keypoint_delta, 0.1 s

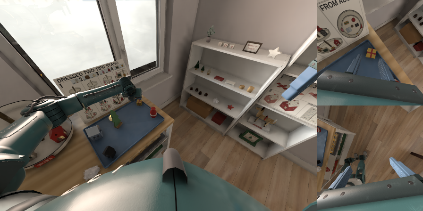R 362 156 181, 0 100 0, 99 0 -11, 110. L -154 483 542, 4 86 50, 100 -1 -6, 48. Base. Head 6 46. Camera 580, 0 72 70, 100 0 0

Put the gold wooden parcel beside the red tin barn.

R500500500 L501501503500501500500501501 E500499
